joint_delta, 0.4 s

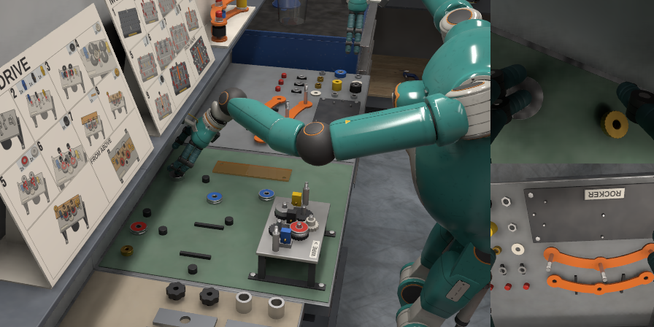R joints 81 92 -38 126 -63 105 150, 321 -296 252, 0 0 -100, -1 100 0, 126, tips 0 -75 146, 12 74 147, -12 74 147. L joints 80 29 -59 60 -141 61 -17, 734 107 40, 67 1 -74, 26 -94 22, 74, tips 0 47 146, 12 -45 147, -12 -43 146. Torso joints 473. Base. Camera 215 1522 919, 20 -83 -52, -97 -23 0

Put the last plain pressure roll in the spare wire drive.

R501500500500500500501500 L455579504649486542549503t500501500i500500500m500494500 B500500500
